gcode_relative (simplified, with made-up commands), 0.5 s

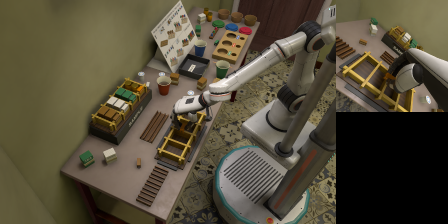R 314 490 106, 1 1 -100, 85 53 1, 13, tips 21 50 176, 33 85 177, 9 84 177, -14 61 80, -31 60 72. Base. Camera -297 1119 1188, 50 -44 -75, -64 -77 1

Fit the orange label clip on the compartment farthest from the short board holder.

G91 G1 X5.4 Y-107.3 Z-0.4 A-0.1 B-0.1 C-5.4 S0.0
